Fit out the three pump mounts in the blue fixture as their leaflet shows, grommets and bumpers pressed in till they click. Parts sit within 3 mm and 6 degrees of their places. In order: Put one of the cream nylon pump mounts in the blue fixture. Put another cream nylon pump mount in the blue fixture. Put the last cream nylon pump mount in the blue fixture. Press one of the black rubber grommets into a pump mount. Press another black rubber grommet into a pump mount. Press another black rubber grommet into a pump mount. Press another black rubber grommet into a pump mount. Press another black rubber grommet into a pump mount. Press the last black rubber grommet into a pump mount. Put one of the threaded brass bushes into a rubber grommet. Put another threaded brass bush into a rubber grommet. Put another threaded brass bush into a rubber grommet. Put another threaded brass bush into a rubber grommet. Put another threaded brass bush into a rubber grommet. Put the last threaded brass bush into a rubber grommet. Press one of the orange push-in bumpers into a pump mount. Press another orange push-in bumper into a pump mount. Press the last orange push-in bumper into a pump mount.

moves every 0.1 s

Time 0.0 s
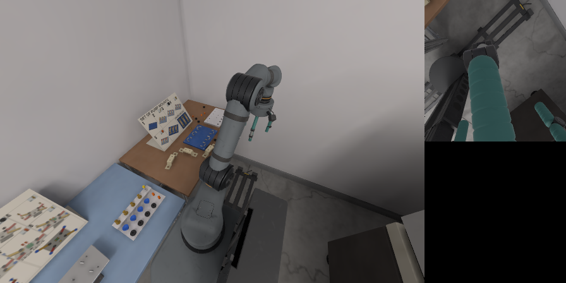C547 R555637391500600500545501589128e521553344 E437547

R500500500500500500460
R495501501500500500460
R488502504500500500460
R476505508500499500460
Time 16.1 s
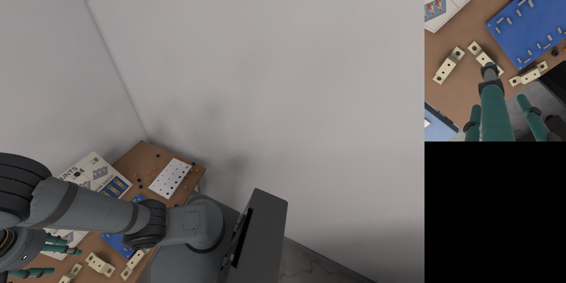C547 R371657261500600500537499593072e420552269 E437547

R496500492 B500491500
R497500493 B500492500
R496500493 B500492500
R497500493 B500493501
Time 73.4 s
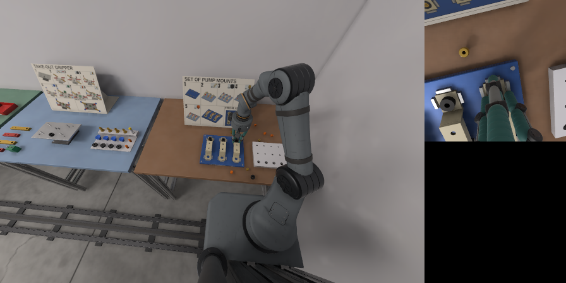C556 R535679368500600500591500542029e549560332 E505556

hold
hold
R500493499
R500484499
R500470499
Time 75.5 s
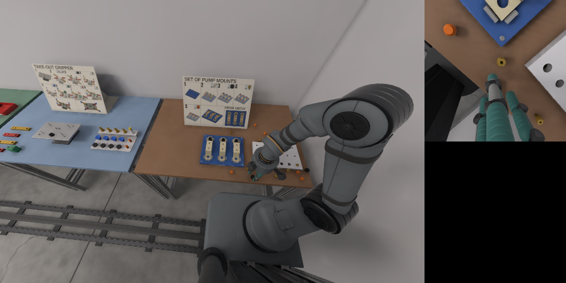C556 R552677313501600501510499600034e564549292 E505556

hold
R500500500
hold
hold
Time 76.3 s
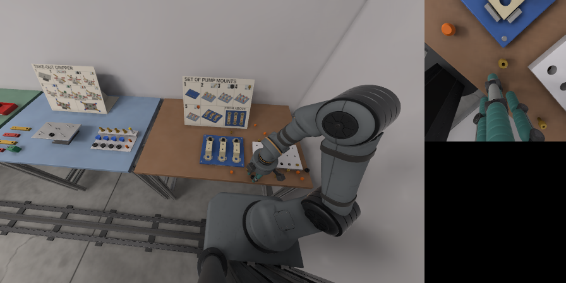C556 R552680313500600500509500600034e563551294 E505556

R500511501e497509503
R500506499
hold
hold
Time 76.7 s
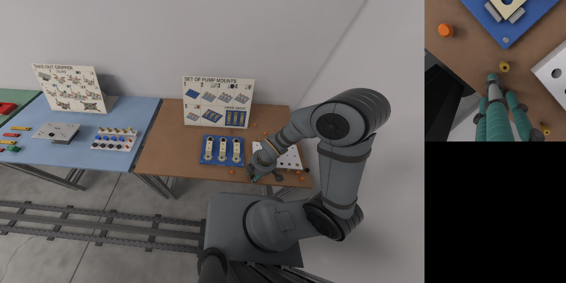C556 R552682313500600500509500600034e562553294 E505556

hold
R501500500500500500487
hold
hold
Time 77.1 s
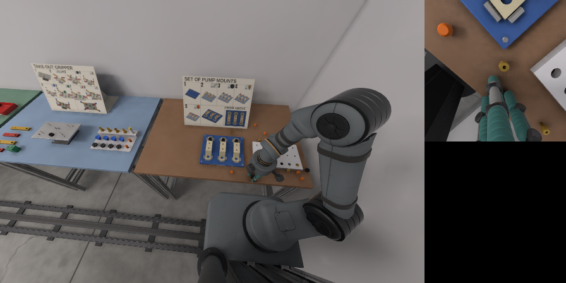C556 R552682313500600500509500600023e562553295 E505556

hold
hold
hold
R499493500
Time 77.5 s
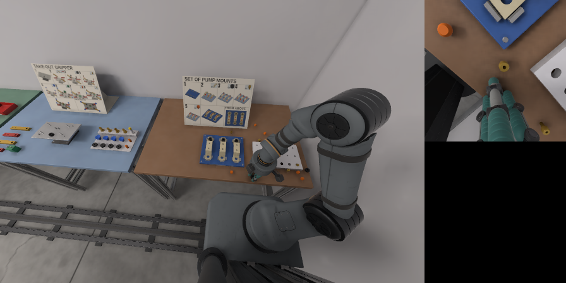C556 R552682313500600500509500600021e562553295 E505556

R497484501e507493483
R486480507
R472480513
R460488520
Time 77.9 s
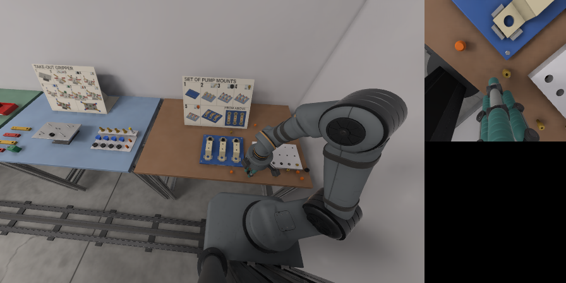C556 R544674317500600501509499600021e562550290 E505556

R453496523
R451500523
R451500522500500501500
R452500523
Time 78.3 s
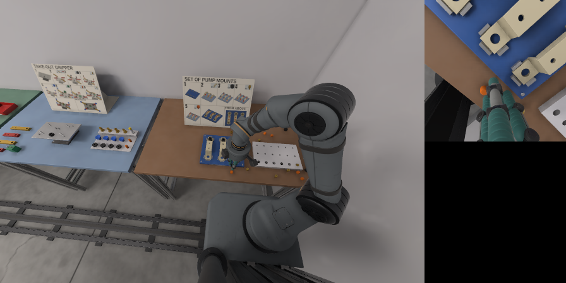C556 R526674325501600500509500600021e551553299 E505556

R452500523
R452500523
R452500523
R454500523
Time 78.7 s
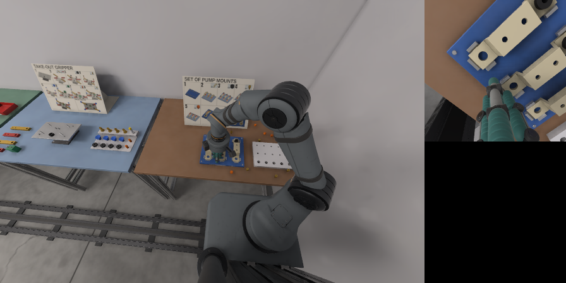C556 R505674335501600500509500600021e538559308 E505556

R458501521
R471505514
R485510507
R496507502
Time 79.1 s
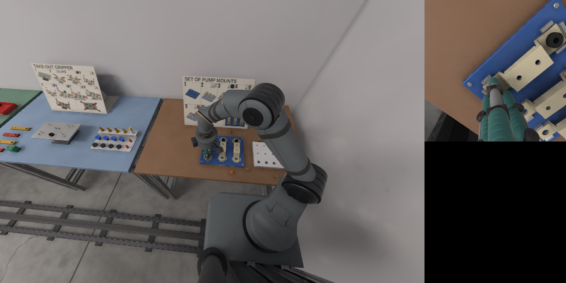C556 R492676342501600500509500600021e528564315 E505556

hold
hold
hold
R501503500
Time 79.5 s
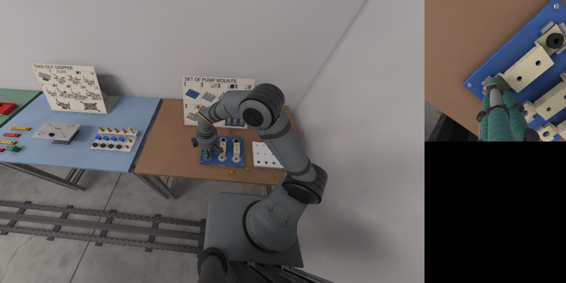C556 R492676342500600500509500600022e528564314 E505556

R503505501
R502506501
R501505500
hold
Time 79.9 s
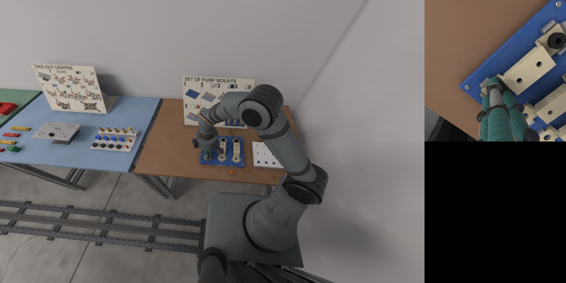C556 R493679342500600500509500600022e528565315 E505556

hold
R500500500
R500500500500500500490
R500500500500500500490
R500500500500500500490
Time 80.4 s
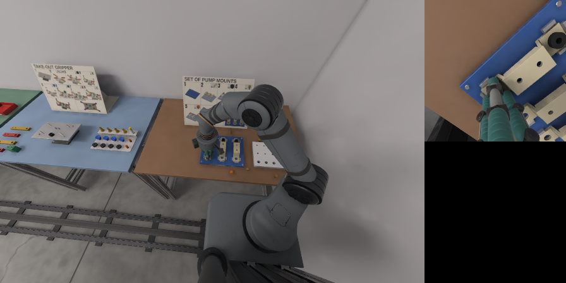C556 R493679342500600500509500600021e528565315 E505556

hold
hold
hold
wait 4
R500503500
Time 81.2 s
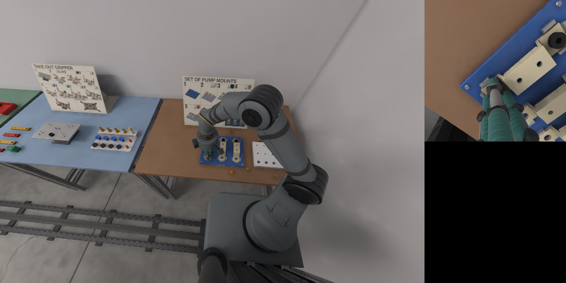C556 R493679342500600500509500600021e528565315 E505556

R500507500
R500510500
R500512500
R500513500
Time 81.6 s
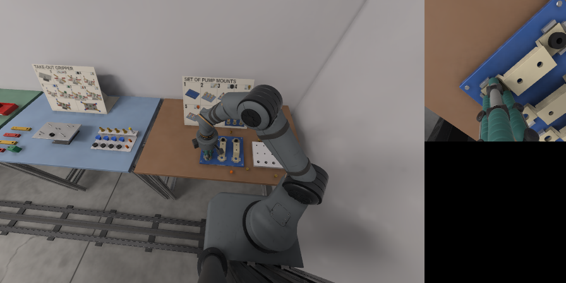C556 R492679343500600500509500600021e527566316 E505556

R500512500
R500509500
R500505500
R500501500
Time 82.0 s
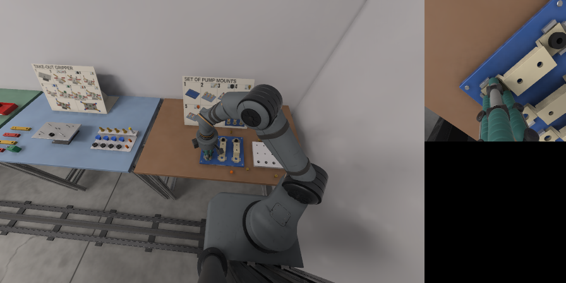C556 R492679342500600500509500600021e527566316 E505556

R500498500
hold
R500498500
hold
hold
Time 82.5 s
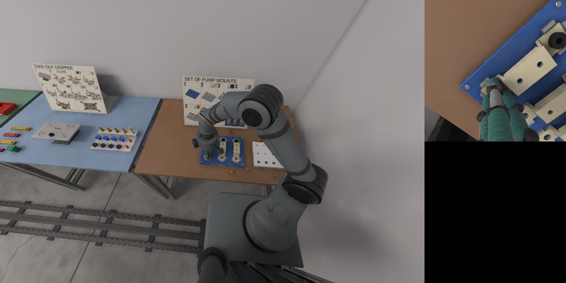C556 R493678342500600500509500600021e528565315 E505556

R500501500
R500503500500500500510
R500502500500500500508
hold
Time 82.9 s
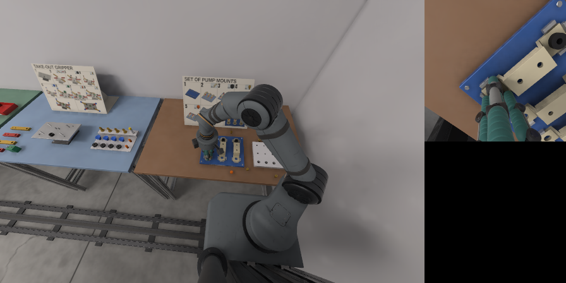C556 R493679342500600500509500600029e528565315 E505556

hold
hold
hold
R500493500
R502484499
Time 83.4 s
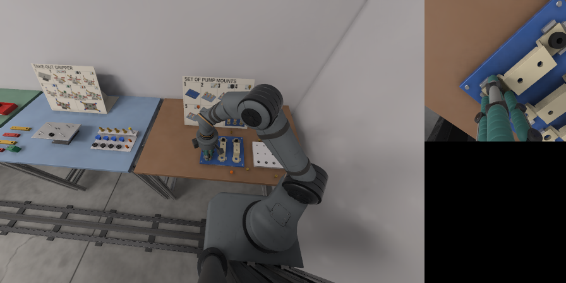C556 R493678342500600500509500600029e528565315 E505556

R511475498500502500500
R523472497500504500505
R538483495500505500500e532485485
R549496493499507500500e535491485
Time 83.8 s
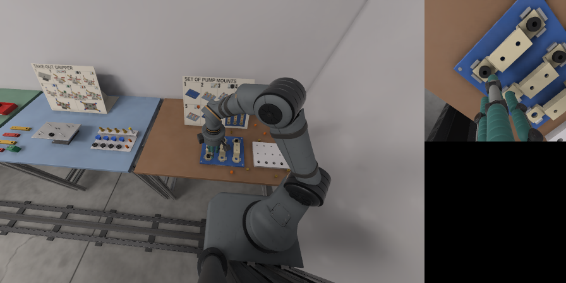C556 R502668341500600501514499599033e538558310 E505556

R554503492499508500500
R554504493500508500500
R554504493500508499500
R554503492499508499500
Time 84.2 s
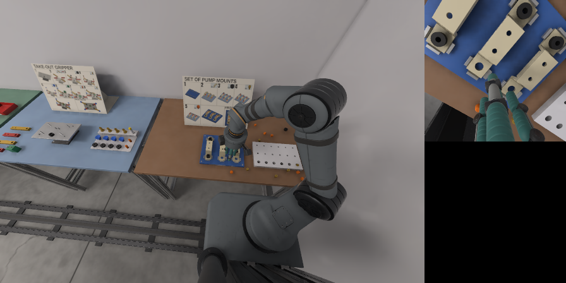C556 R522669338499600501524500597034e552554304 E505556

R554503492499508499500
R554503493500508499500
R554503493500508499500
R554503493500508499500
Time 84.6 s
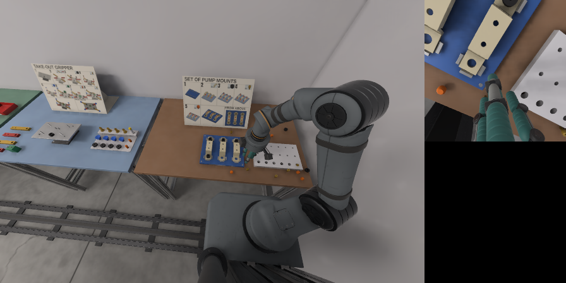C556 R548671334499600500537500593034e565552299 E505556

R554503492500508499500
R554503492500508499500
R554503493500508499500
R554504493500508499500e527503491
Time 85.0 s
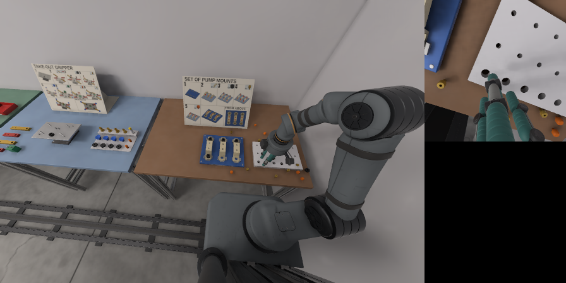C556 R571672331499600500548500588034e577551295 E505556

R554504493500508499500e527505489
R554503492500508499500
R555502492500508499500
R554503493500508499500
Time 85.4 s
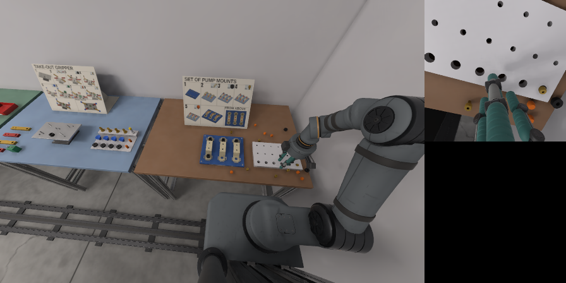C556 R595674327499600500558500582034e589553291 E505556

R554503493500508499500
R554503492500508499500
R553503492500508499500
R549504493500507499500
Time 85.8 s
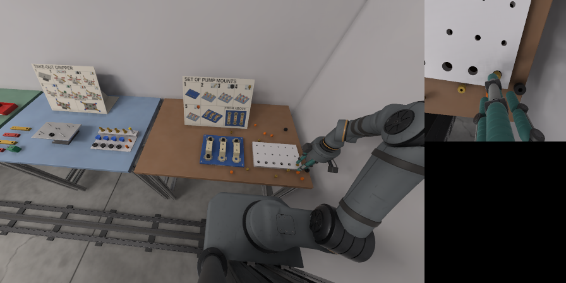C556 R617675324499600500567501574034e601556289 E505556

R535506496500505499500
R520507498500503498500
R508504500
hold
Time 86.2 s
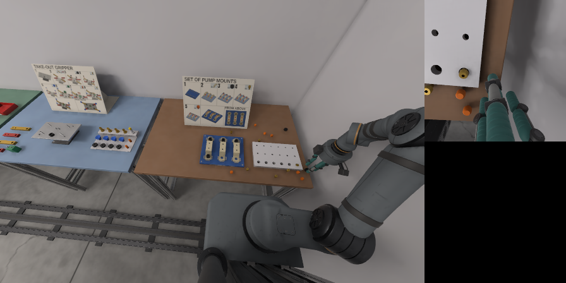C556 R628677322500600500571500570034e607559289 E505556

R500500500
R500500500500500500500
hold
hold
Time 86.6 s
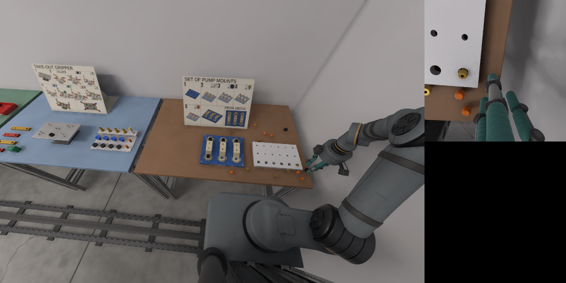C556 R628677322500600500571500570034e607559289 E505556

R498504500500503500500
R496508499500507500500
R497511499500507500500
R498512500500504500500
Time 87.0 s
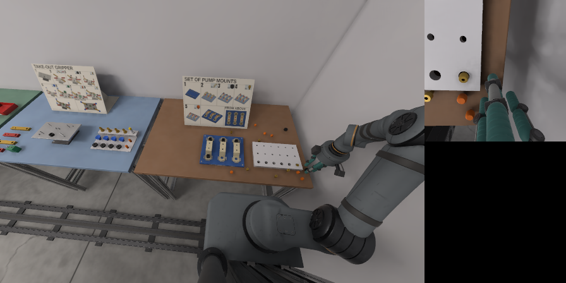C556 R627680322500600500576500565034e607560291 E505556

R499508500
R500503500
hold
hold
R500500500500500500487
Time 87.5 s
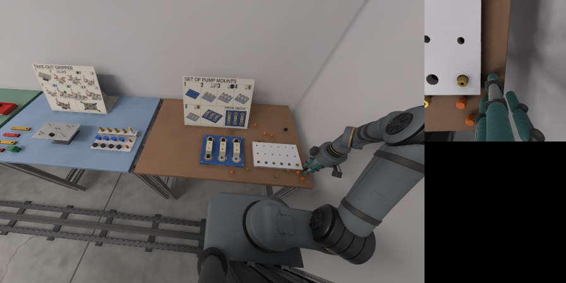C556 R627682322500600500577500564034e608561292 E505556

hold
hold
hold
hold
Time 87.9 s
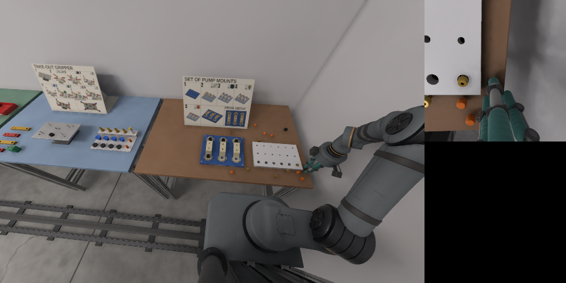C556 R627682322500600500577500564022e608561292 E505556

hold
hold
hold
R500492500
R497484500
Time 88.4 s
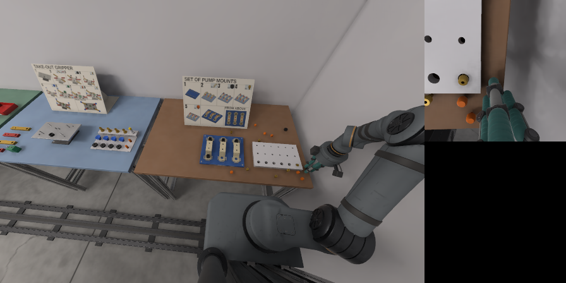C556 R627680322500600500577500564021e607560291 E505556

R483480502500497500500
R466481505500494500500
R453488508500491500500e472488498
R448496509500490500500e472493502
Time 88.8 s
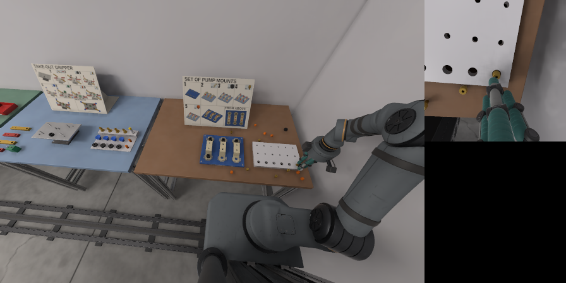C556 R612673324501600501570499572021e598554289 E505556

R446500509499489501500e473495505
R446500509499489501500
R445500509500489501500
R445501509500489501500
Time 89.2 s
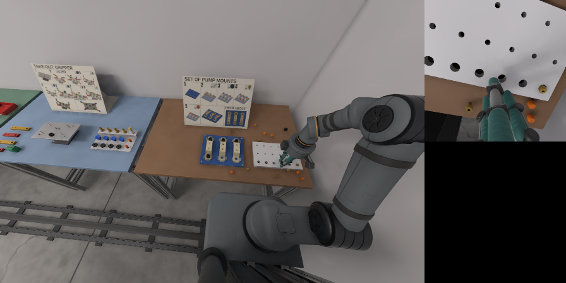C556 R588673328501600500557499582021e586552292 E505556

R445500509500490501500
R445500509500490501500
R445500508500489501500
R445500508499489501500
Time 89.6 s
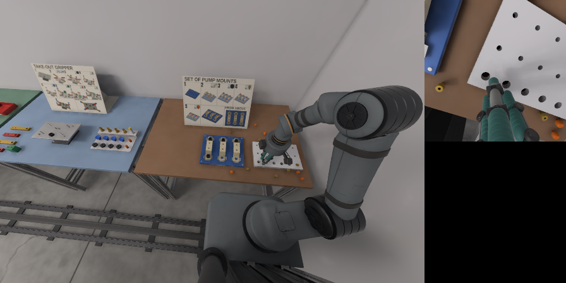C556 R565673332501600500544499590021e574552297 E505556

R445500508499489501500
R446500509500489501500
R446500509500489501500e472506510
R446500508500490501500
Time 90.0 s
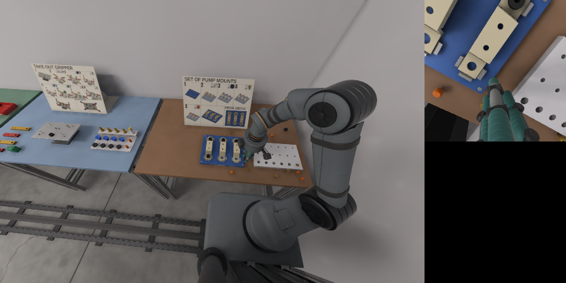C556 R542674336501600500529500596021e561554302 E505556

R446500508500490501500
R446500508500489501500
R447500509500489501500
R451501507500491501500
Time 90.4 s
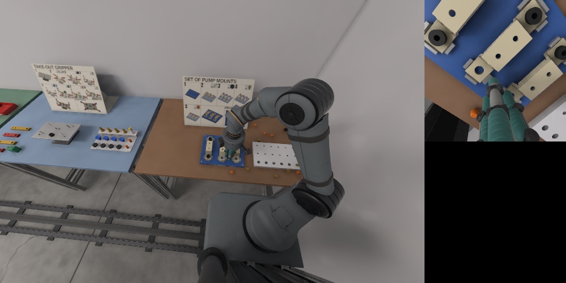C556 R522674339501600500515500599022e548557308 E505556

R467505505500494501500
R484510503500497501500
R495508502
R499503501501499501500
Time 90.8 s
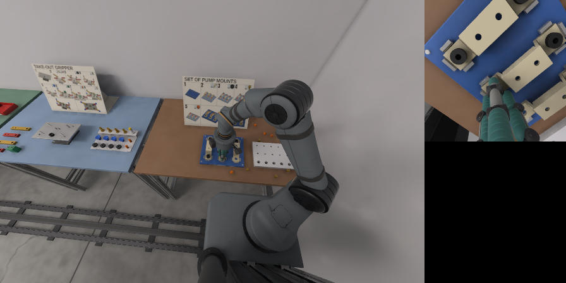C556 R512677341501600500510500600022e541560312 E505556

R500500500
hold
hold
R500502499
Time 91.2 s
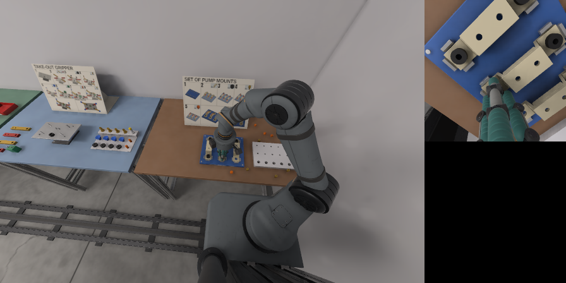C556 R512677340500600500509500600022e541560311 E505556

R500504499
R500505499
R500504500
R500502500
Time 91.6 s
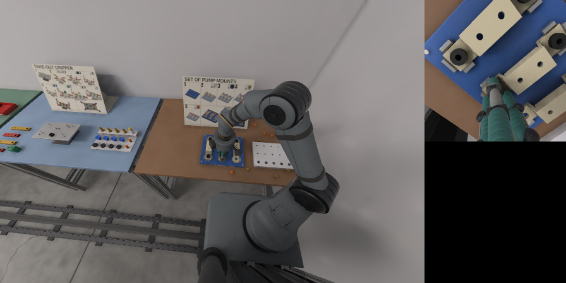C556 R512679340500600500509500600022e540561312 E505556

hold
R500500500500500500490
R500500500500500500490
R500500500500500500490
hold
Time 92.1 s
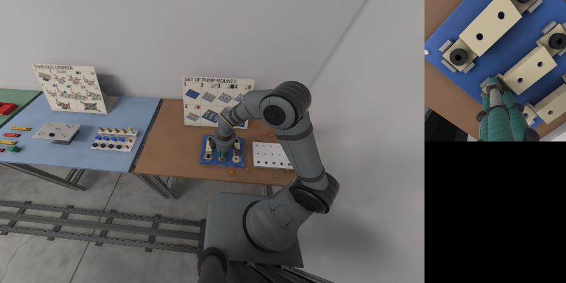C556 R512679340500600500509500600021e540561312 E505556

hold
hold
hold
hold
R500503500
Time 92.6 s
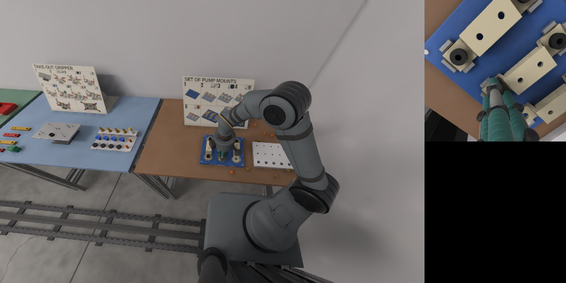C556 R512679340500600500509500600021e540561312 E505556

R500507500
R500510500
R500512500
R500512500
hold
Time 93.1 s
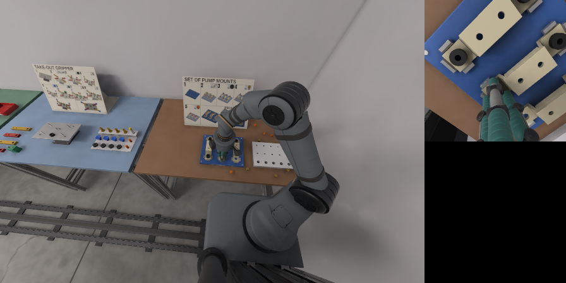C556 R512679341500600501509499600021e540561313 E505556

R500508500
R500505500
R500501500
R500498500
